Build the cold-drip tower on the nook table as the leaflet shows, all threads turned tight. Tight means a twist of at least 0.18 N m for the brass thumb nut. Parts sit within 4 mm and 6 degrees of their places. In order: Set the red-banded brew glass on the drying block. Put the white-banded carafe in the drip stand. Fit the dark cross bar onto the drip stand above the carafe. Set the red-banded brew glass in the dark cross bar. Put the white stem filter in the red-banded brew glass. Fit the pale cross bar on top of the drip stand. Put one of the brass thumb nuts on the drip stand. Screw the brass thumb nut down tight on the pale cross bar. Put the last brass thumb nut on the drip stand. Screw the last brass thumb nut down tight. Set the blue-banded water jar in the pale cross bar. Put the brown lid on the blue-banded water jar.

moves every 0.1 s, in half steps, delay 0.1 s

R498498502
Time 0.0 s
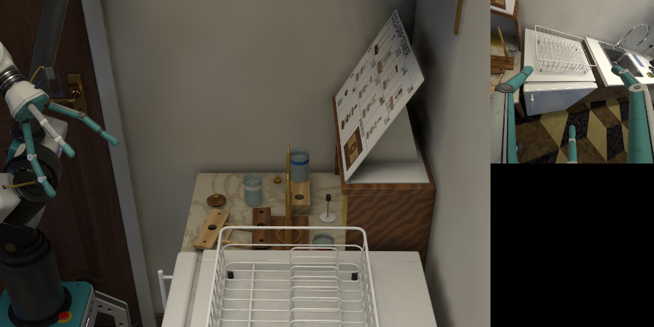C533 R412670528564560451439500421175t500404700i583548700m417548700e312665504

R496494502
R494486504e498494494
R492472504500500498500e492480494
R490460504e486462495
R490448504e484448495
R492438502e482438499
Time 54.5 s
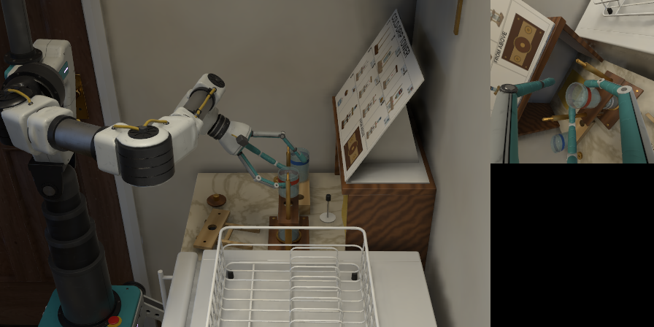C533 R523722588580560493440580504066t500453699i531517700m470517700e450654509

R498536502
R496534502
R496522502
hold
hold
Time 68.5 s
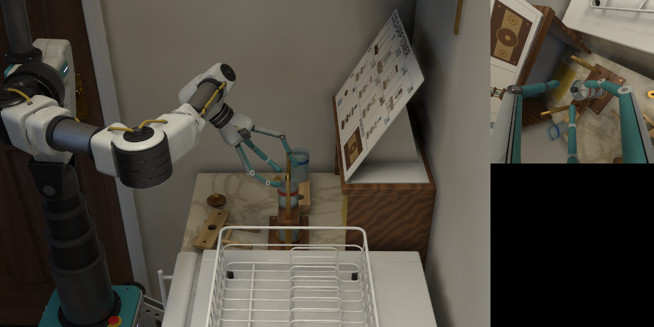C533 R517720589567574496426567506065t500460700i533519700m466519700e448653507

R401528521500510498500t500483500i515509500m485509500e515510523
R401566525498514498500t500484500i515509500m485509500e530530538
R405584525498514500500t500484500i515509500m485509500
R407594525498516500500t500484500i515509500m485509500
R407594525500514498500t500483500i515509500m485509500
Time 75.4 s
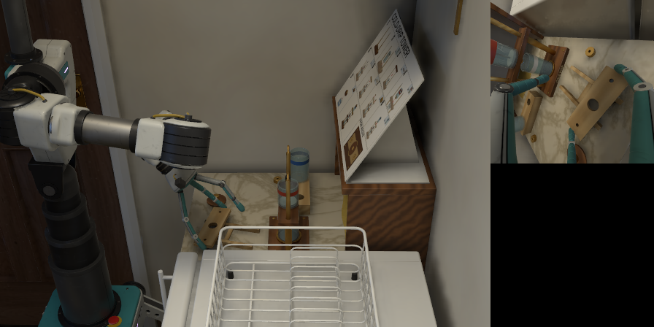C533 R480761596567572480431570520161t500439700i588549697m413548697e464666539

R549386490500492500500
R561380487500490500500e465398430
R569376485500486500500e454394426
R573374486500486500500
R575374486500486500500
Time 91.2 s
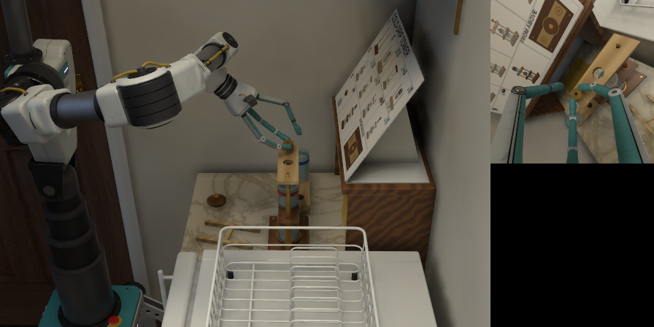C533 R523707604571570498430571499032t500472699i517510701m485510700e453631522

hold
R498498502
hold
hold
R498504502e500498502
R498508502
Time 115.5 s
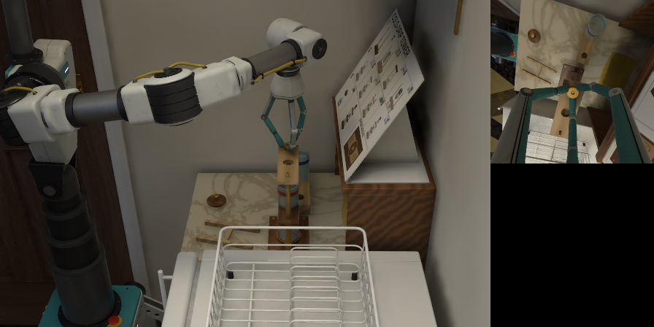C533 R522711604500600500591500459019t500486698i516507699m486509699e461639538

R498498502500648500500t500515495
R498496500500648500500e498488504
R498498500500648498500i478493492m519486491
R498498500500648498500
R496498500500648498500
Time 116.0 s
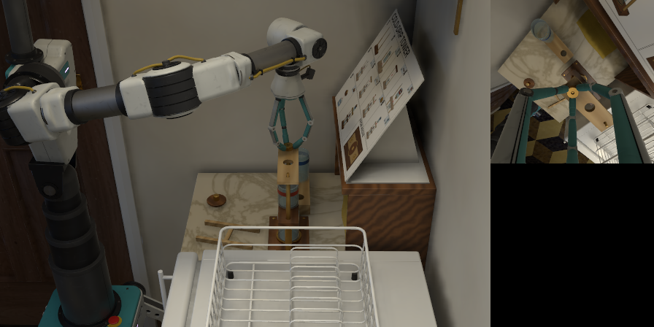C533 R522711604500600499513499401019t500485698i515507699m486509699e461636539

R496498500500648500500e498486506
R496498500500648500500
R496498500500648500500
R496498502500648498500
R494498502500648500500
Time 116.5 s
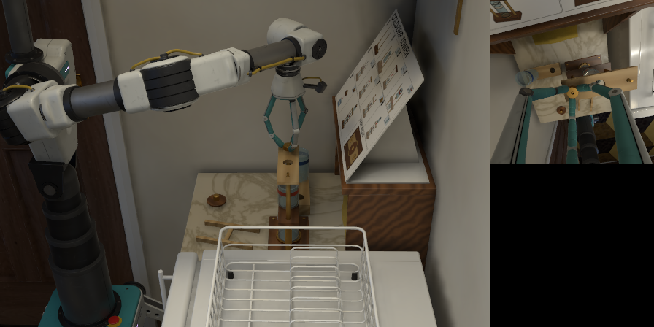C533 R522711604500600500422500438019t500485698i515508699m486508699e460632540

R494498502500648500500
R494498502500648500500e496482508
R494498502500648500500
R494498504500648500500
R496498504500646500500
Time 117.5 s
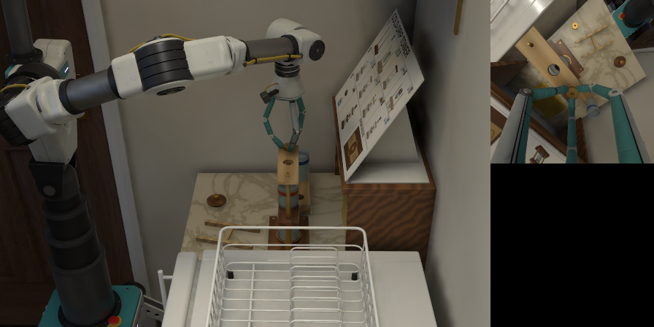C533 R522711603500600500481500598019t500485698i514508699m485508699e458624542

R498498504500624500500
R498498504498580500500
hold
hold
hold
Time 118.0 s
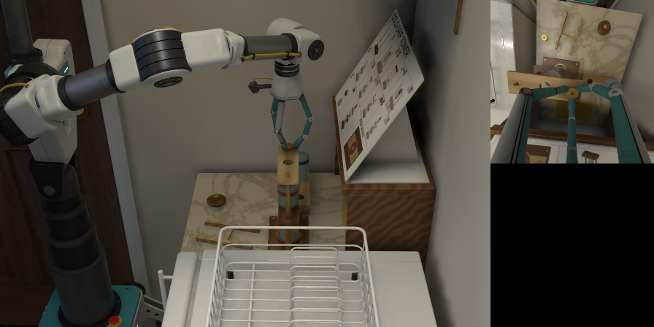C533 R522711603500600499544501590019t500485698i514508699m485508699e457621545

Rt500514496m522489492
Rt500511497i486494495m517491494
R498498502500498500500t500504499i495498498m506497498
R498498502500494500500t500499500i501500500m499500500
R498498502500484500500i501501500m499501500
R498498502500470500500t500498500i501501500m499501500
R498498502500436500500t500498500i502501500m499501500
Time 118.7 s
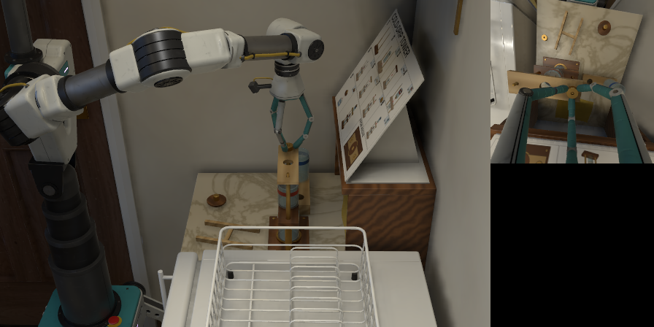C533 R522711603500600499542501591023t500484699i515509699m483508699e457621545

R500498502500400500500t500494500i505502500m496503500
R498498502500374500500t500493500i505502500
R498498502500362500500i504502500
R498498502500358500500m499501500e506522490
R498496502500356500500
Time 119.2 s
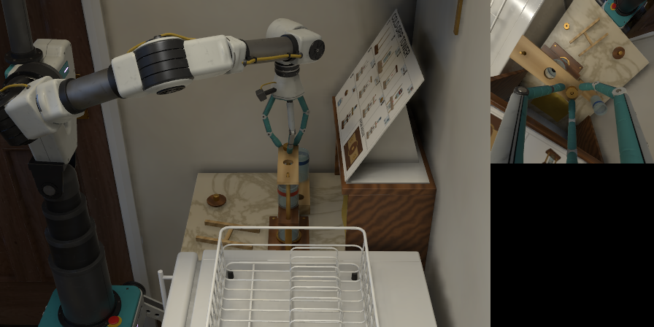C533 R522711604500600500479500598036t500476699i521512699m479512699e458625542

R498498502498356500500
R498498504500356500500
R498498502498356500500
R498498502500356502500
R498498502500356500500
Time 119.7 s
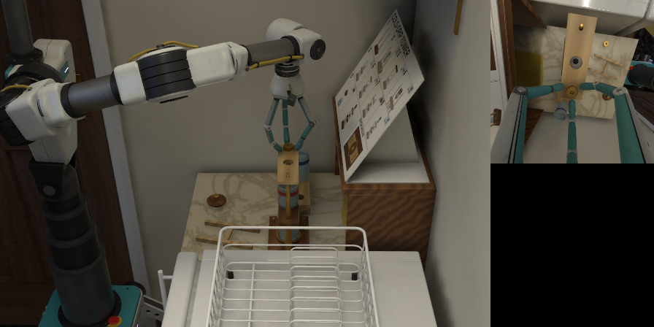C533 R522711604500600500406500535037t500475699i521512699m479512699e459629541

R498498502500356500500e506516498
R498498502500356500500
R496496502498356500500
R498498504500356500500
R498498502500358500500
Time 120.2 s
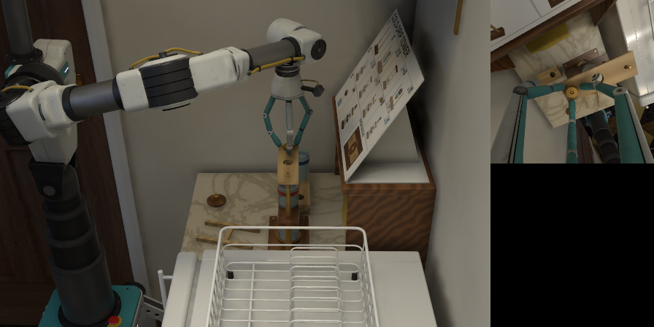C533 R522711604500600500420500440037t500475699i521512699m479512699e460632540

R498498502500358500500
R498498502500356500500
R498498502500356500500
R498498502500356500500e506514502
R498498502500356500500
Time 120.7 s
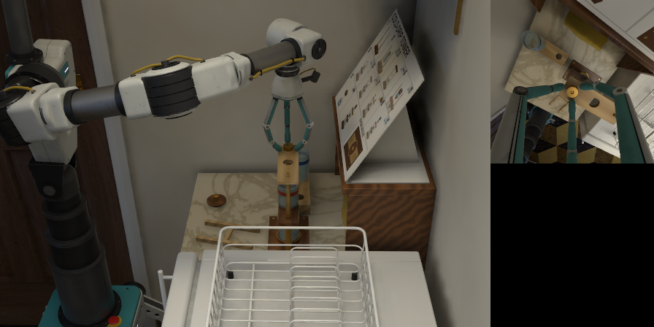C533 R522711604500600500507500400037t500475699i521512699m479512699e461636539

R498496502500356500500
R496498504500356500500
R498498502498356500500
R498498502498356500500
R498498502498362500500
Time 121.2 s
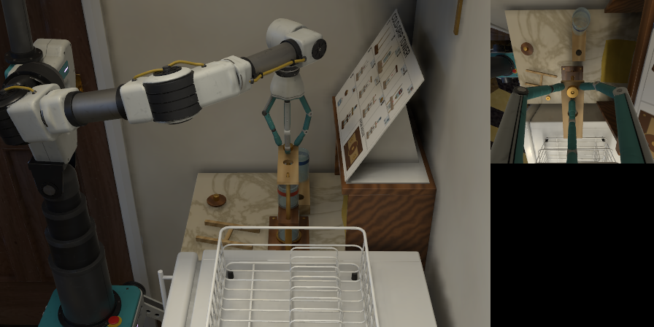C533 R522711603500600500588500452037t500475699i521512699m479512699e461638538

R498498502500386502500
R498498502500416502500
R498498502500450500500
hold
hold
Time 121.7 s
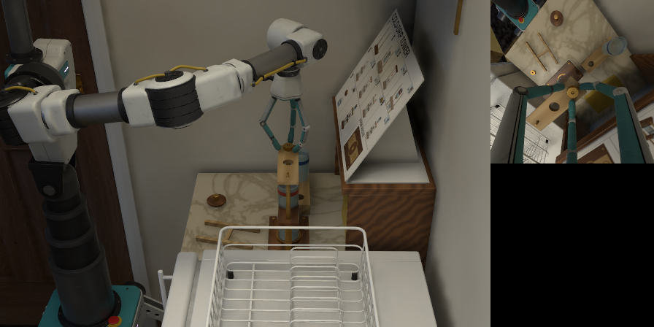C533 R522711603500600500597500524037t500475699i521512699m479512699e462640538

hold
hold
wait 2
R498496504500502500500t500504500i496498500m505498500
R498496504500504500500t500510500i491495500m510495500
R498496504500506500500t500511500i491495500m510494500
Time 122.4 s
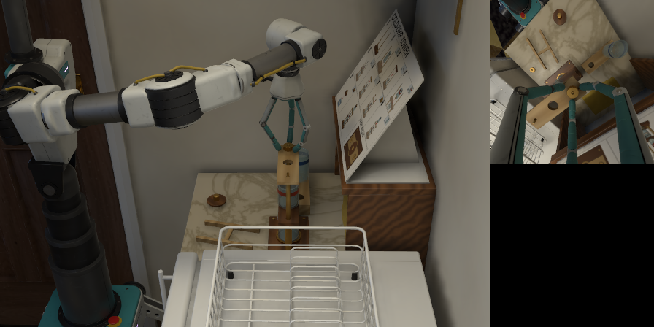C533 R522711603500600500596500527032t500478699i519511699m481511699e462640538

R498496502500508500500t500500501i499500500m501499499
R498498502500514500500t500506498i489494496m512493495
R498498502500528500500t500518492i474485488m527484487
R498498502500562500500t500530486i461478479m539477478
R498496502500600500500t500528487m538477479
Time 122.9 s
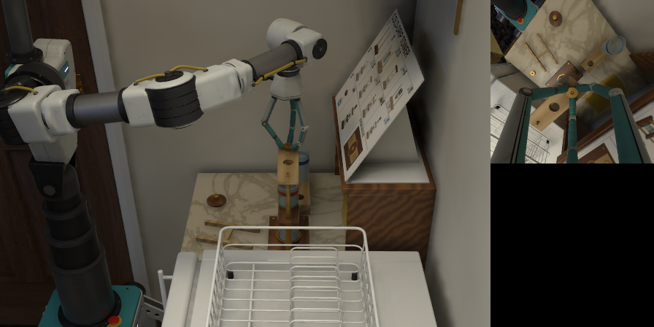C533 R522711604500600500599500517019t500485698i515508699m487509699e462640538

R498496504500628500500t500527488m536476480e496482504
R498494504500640500500i462480480m534475480
R498494504498644500500
R498494504498646500500
R498494504500646498500
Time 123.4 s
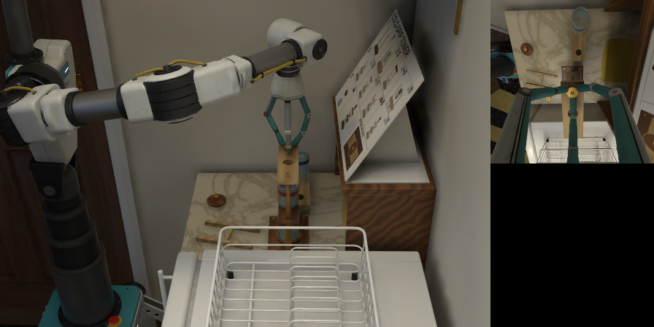C533 R522711603500600500576500435018t500485697i514507698m488510698e461638538

R498494502500646498500
R498494502500646498500m534474480
R498494502500646500500e498488504
R498494502500646500500
R498494502500642498500
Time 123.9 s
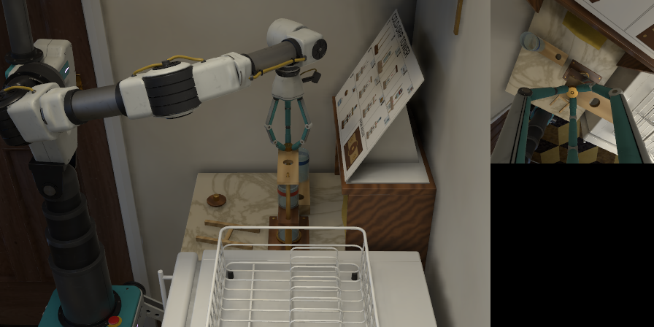C533 R522711604500600500485500401018t500485697i514507698m488509698e461635539

R498494502500618498500
R498494502500588498500
R498494502500566500500
R498494502500556500500t500527489i462481480m533473480e498492504
R498494502500554500500
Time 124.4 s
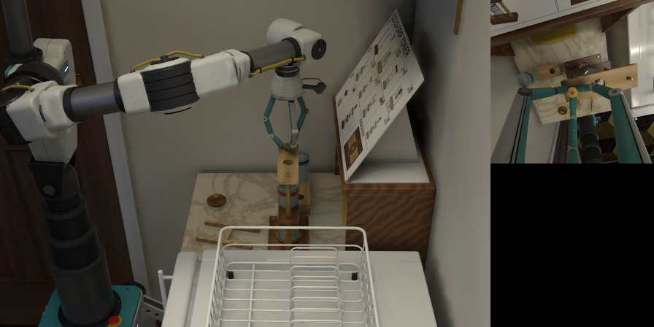C533 R522711604500600500424500435018t500485697i514507698m488509698e460633539

R498494502500552500500
R498494502500552500500
R498494502500552500500
R498494502500552498500i461483480m532471480
R498494502498550498500
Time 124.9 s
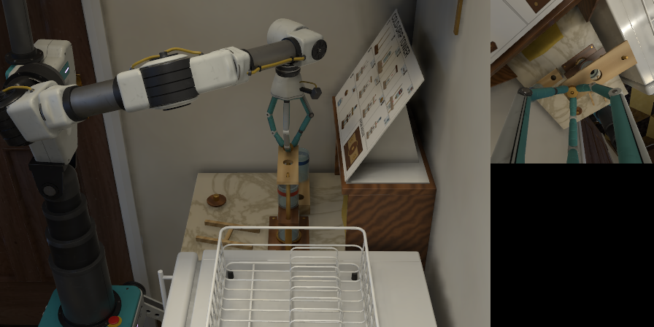C533 R522711604500600500406500467018t500485697i514507698m488509698e460631540

R496494502500540500500
R498494504500530500500
R498494504500522500500
R498494504500518500500
R498494504500518500500t500526489i463480480
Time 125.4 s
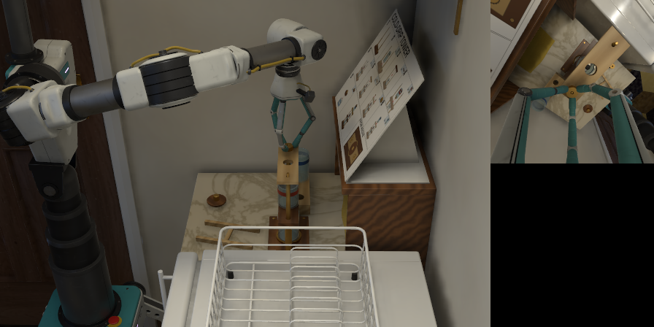C533 R522711604500600500400500491018t500485697i513508698m487508698e460631540

R498494502500520500500
R498494502500528498500
R498494502498538498500
R498494502498546498500
R498494502500550500500
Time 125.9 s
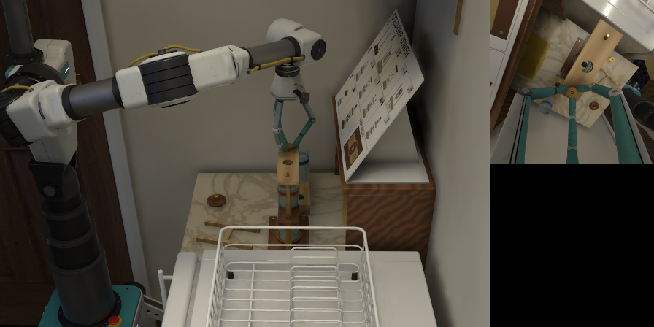C533 R522711604500600500400500509018t500484697i514507698m487508698e459630540

R498494502500552500500
R498494502500552500500
R498494502500552500500e500490508
R498494502500550498500i461484480m531470480
R498494500500542498500
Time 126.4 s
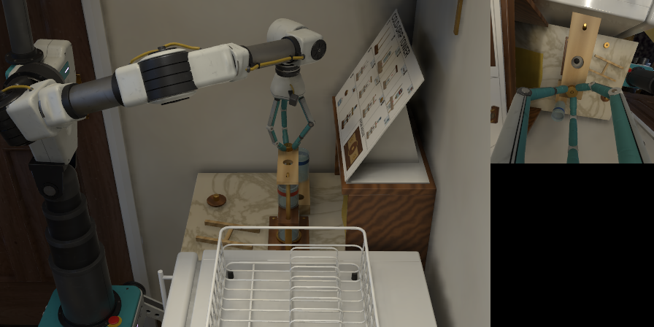C533 R522711604500600500410500543018t500484697i515505698m489509698e459629541

R498494500500532498500
R498494500500524500500i459486480m529468480
R498494500498520500500
R498498502500498500500i458487480m528467480
hold
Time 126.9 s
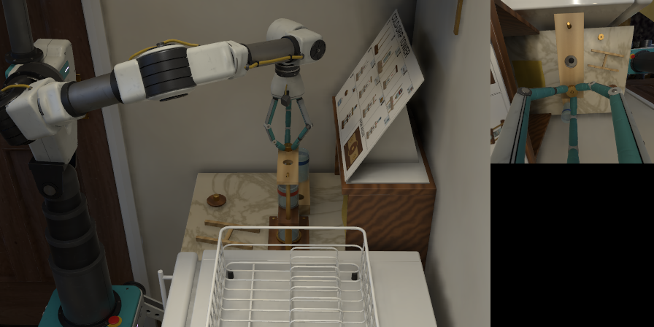C533 R522711604500600500420500560018t500484697i515505698m490510698e459627541

Rt501527490m527466480
hold
hold
Rt500496499i492499496m502493497
Rt500489499i509505499m491506499
Ri508505498m492505498
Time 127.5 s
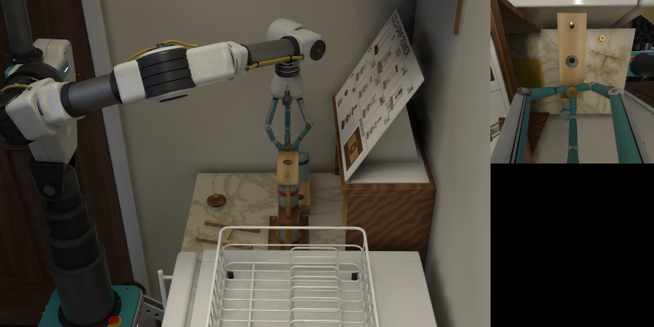C533 R522711604500600500417500556019t500483698i515505698m489509698e459628541

Rt500491500i510506499m491506499
Rt500499501i507505501m492504501
Rt500501502i502503502m496501502
Ri498501503m499499503
Rt500501502m501498502
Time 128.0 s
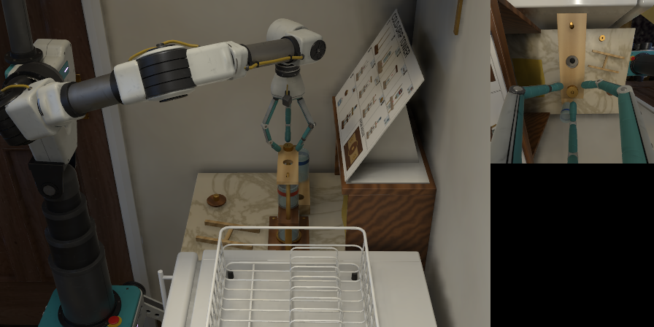C533 R522711604500600500418500557044t500473698i527513698m476516698e459628541

hold
Ri499500500m500499500
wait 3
R498496500t500503500i498499500m502498500
Rt500509500i493496500m507496500
R498496498t500513500i490495500m510494500
R498498500t500511500i490495500m510494500
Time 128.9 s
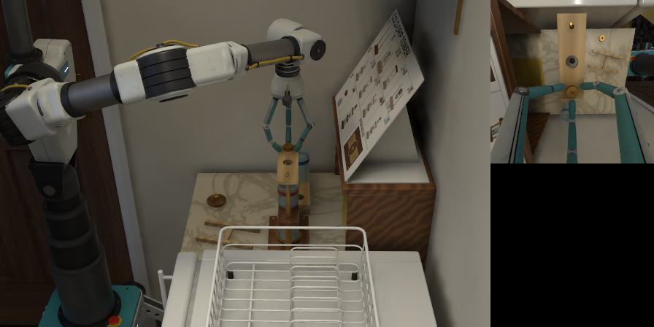C533 R522711604500600500418500557034t500478700i521512699m479512699e459628541

Rt500501500i496498500m504498500
Rt500508497i493496497m508495497
Rt500521491i477486489m525486488
Rt500534485i462478480m539478479
R496498502500506500500t500536483i458475476m543476475
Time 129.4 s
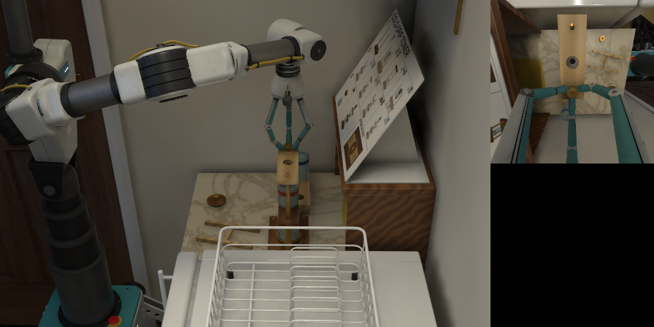C533 R523711603500600500418500557019t500486699i514508699m486508699e459628541

R496496502500512500500t500535484
R494496502500518500500
R494496502500522500500t500534485
R494496502500522500500i458475476
R494496502500522500500
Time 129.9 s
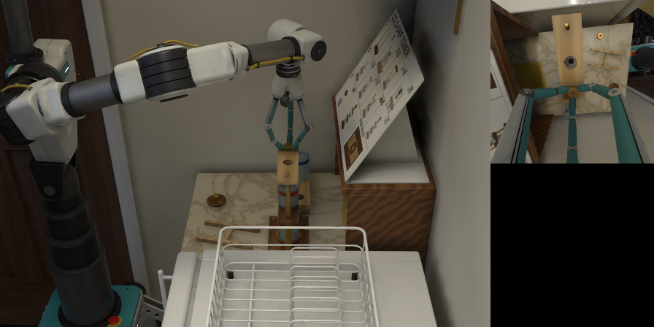C533 R523711603500600500423500564018t500486698i515508699m487508699e459627541

R494496502500522500500
R494496502498522500500i456477476m540475477
R494496502498522500500
R494496502500522500500i455479476m538473478
R492496500500522500500
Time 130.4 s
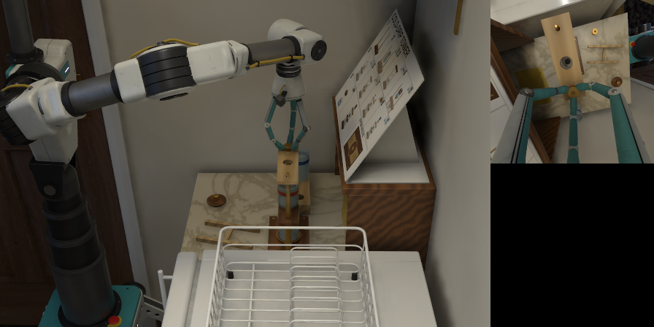C533 R523711604500600500434500575018t500486699i517505699m489510698e459627541

R492496500500522500500i453481476m536472478
R492496500500518500500
R492496502500514500500i452483475m535470478
R492496500500512500500
R492496500500510500500i451485475m533469478
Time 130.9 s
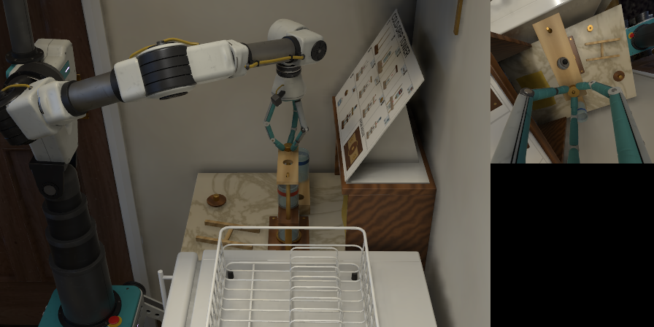C533 R523711604500600500443500582018t500486698i518504699m491511698e458626541

R496496502500498500500
Rt501534485i450486475m532468478
hold
hold
Rt501533486i449486475m532467478
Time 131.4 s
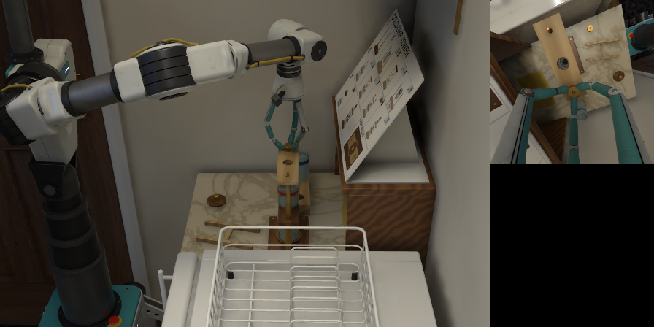C533 R523711604500600500442500581018t500487698i517505699m490510698e458627541

Rt500489500i512507500m489506500
Rt500490498i511506499m491505498
Rm493505497
Rt500490500i508505500m489507500
Rt500495502i499502501m493502502
Rt500498502i496501501m496499503
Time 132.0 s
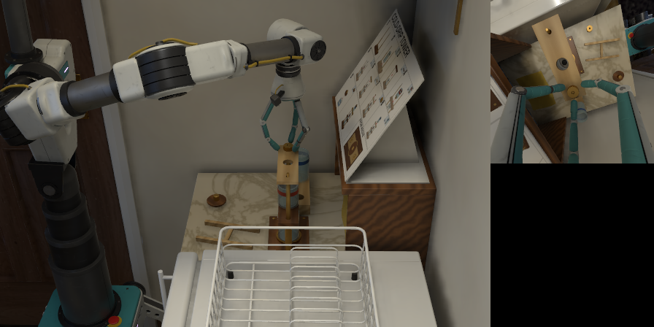C533 R523711603500600501442500582041t500475697i528512698m481516696e458627541

Rt500501502i495500501m500496502
Rt500501501m501497501
Ri498500500
Ri499500500
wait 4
R498500502
hold
hold
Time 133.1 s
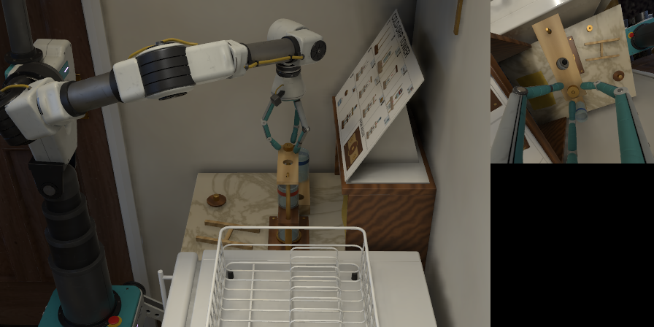C533 R523711604500600501443500582041t500473699i523513699m477514699e459627542

R498474502t500499500
R492452502500494500500
R468442496500472500500
R436454491498446500500
R411476484498422500500
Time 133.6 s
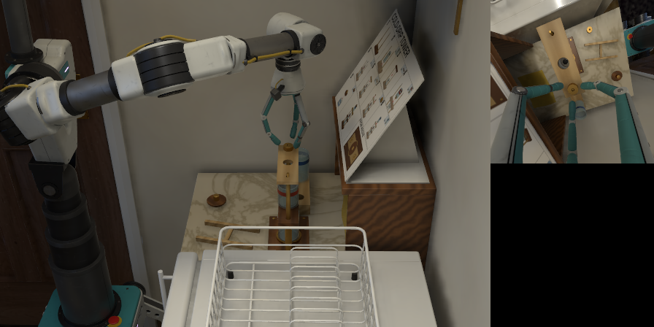C533 R522706603500600501440500580042t500472699i523513699m477514699e457624541

R397492481498408500500
R393504481500402500500
R391508481500400500500e468502426
R393514479500400502500e467506428
R395520475498400502500
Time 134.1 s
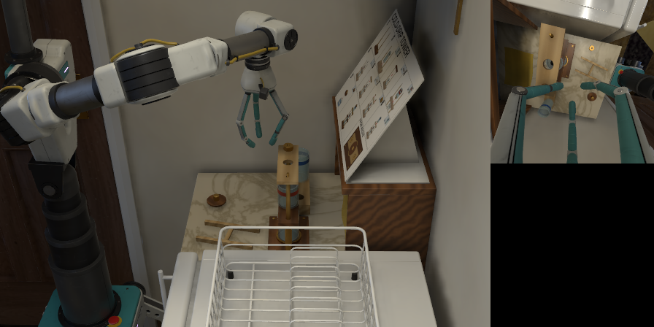C533 R503704599501600500405501531042t500472699i523513699m477514699e451622527

R401532471498400502500
R412546466498400502500
R428568460500404502500
R444584455500410502500
R468600450500420502500e485562443
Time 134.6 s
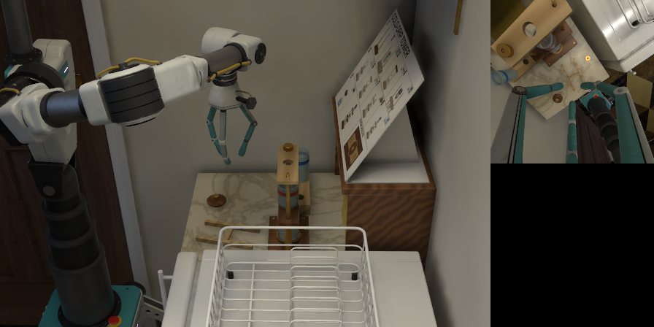C533 R484712593501600500407501462042t500472699i523513699m477514699e446626514

R487612445500432500500e488562455
R503620444500440500500
R511624444498446500500
R515624445498450500500
R515624443498452500500
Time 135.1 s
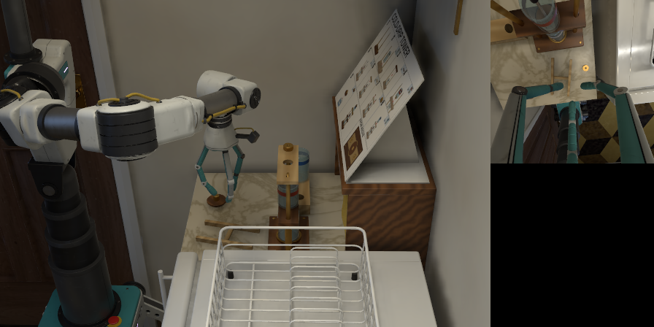C533 R481734582500600500436500423042t500472699i523513699m477514699e444639504

R515620445500454500500
R515614449500456500500e491562478
R512592459500464500500e493546484
R507568470500472498500
R503540482
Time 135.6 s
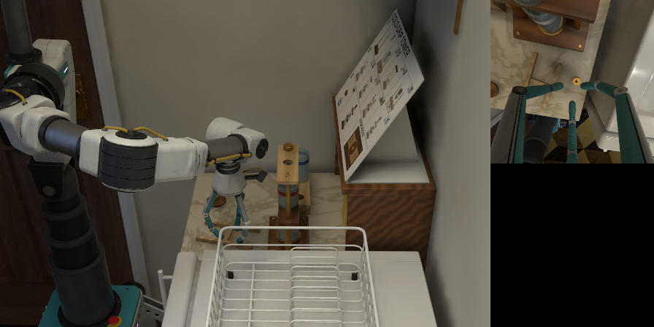C533 R485758571499600500463500407042t500472699i523513699m477514699e443652500

R500518492500492498500
R500504498
hold
hold
hold
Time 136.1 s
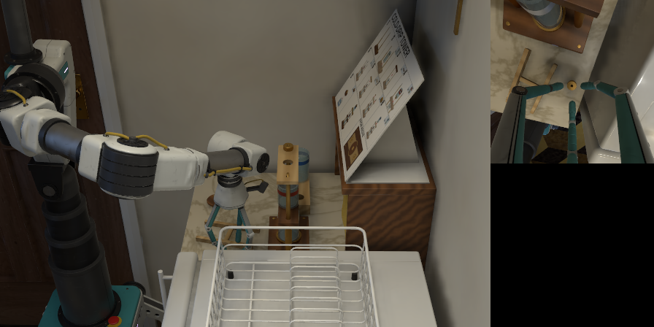C533 R486764568500600500470500405042t500472699i523513699m477514699e443654500

hold
R498512504
R498526504
R496542504
R498548502
R498546502
R498538502
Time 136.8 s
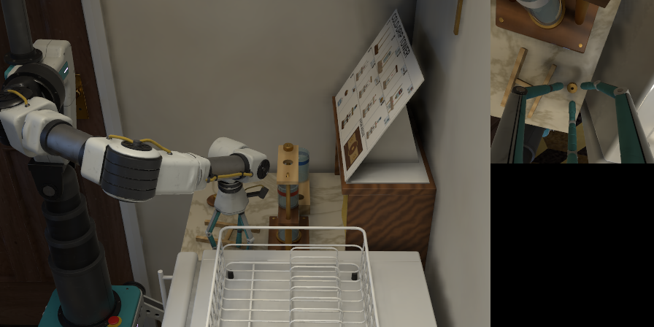C533 R485769568500600500470500405042t500472699i523513699m477514699e444657501

R498524504
hold
R498502502
hold
hold
